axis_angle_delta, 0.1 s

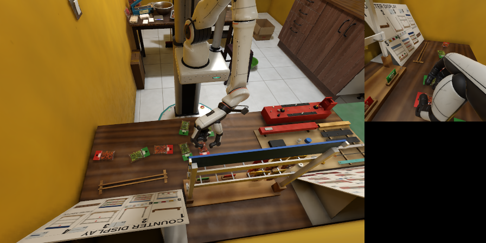R 590 -38 58, 56 -9 -83, -4 -100 8, 13, tips 24 41 155, 25 90 156, 9 61 105, -14 57 93, -31 56 84. Base. Camera 940 -200 743, -60 9 -79, 13 99 1

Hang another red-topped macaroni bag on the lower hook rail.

position: -2.6 -0.6 -0.6; rotation: 0.34 0.89 0.31 9.9; gripper: 3.3; thumb: -0.3 -1.3 0.7; index: -0.3 1.5 0.7; middle: 0.0 0.0 0.0; ring: 0.0 0.0 0.0; little: 0.0 0.0 0.0
base: 0.0 0.0 0.0
